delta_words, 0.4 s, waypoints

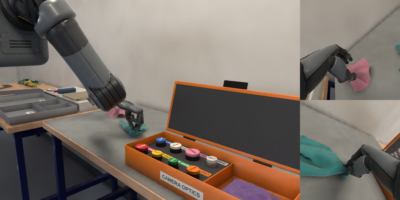R -67 350 1039, 7 100 0, 100 -7 -3, 0, tips 16 36 124, 24 49 125, 6 49 124, -14 43 56. L -199 270 1363, 12 99 8, -79 15 -59, 42, tips 17 -18 123, 26 -76 124, 6 -76 125, -13 -40 67. Camera 397, 0 21 98, 100 0 0

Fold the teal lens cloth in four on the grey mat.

R left 5 down 10 near 35 tipleft 1t503519493i499491497m500494497r500499501 L right 0 open 1t500500500i500500500m500500500r500500500
